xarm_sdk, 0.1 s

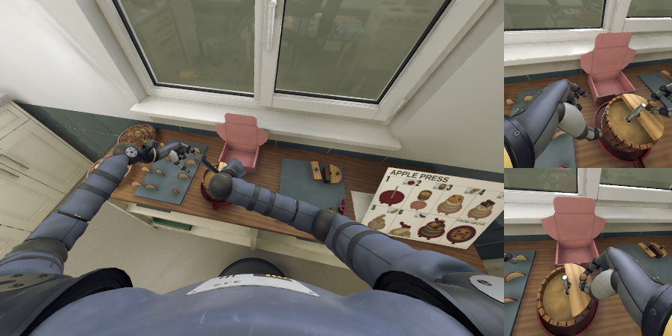R 495 107 183, 32 39 -86, 78 -62 1, 4, tips 17 33 124, 18 58 126, 7 45 63, -10 42 56, -22 41 51. L 545 262 188, -9 -60 -79, -99 12 2, 51, tips 15 -1 125, 15 -92 125, 6 -43 75, -10 -40 66, -22 -39 59. Base. Camera 122 1 753, 57 1 -82, 1 -100 0
right.set_servo_cartesian([494.8, 106.9, 183.2, 179.6, -30.1, 51.8])
right.set_gripper_position(33)
right.move_thumb(17.0, 33.0, 124.1)
right.move_index(18.1, 58.3, 125.6)
right.move_middle(6.5, 45.3, 62.7)
right.move_ring(-10.3, 41.8, 56.3)
right.move_little(-21.8, 41.1, 51.2)
left.set_servo_cartesian([544.5, 261.9, 187.6, 178.2, -37.4, -95.9])
left.set_gripper_position(455)
left.move_thumb(14.7, -1.4, 124.6)
left.move_index(14.9, -92.5, 125.3)
left.move_middle(5.9, -43.1, 74.6)
left.move_ring(-9.5, -39.9, 65.8)
left.move_little(-21.6, -38.9, 59.3)
base.move(0.0, 0.0, 0.0)

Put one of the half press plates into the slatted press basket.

right.set_servo_cartesian([494.9, 107.0, 182.0, 180.1, -29.8, 50.6])
right.set_gripper_position(0)
right.move_thumb(20.2, 52.5, 116.9)
right.move_index(19.8, 39.4, 118.1)
right.move_middle(6.5, 45.3, 62.6)
right.move_ring(-10.5, 42.1, 56.1)
right.move_little(-21.4, 41.1, 51.1)
left.set_servo_cartesian([544.6, 262.0, 187.6, 178.2, -37.4, -95.9])
left.set_gripper_position(458)
left.move_thumb(14.8, -1.1, 124.6)
left.move_index(14.9, -92.6, 125.3)
left.move_middle(5.9, -43.1, 74.7)
left.move_ring(-9.6, -40.0, 65.6)
left.move_little(-21.4, -39.1, 58.8)
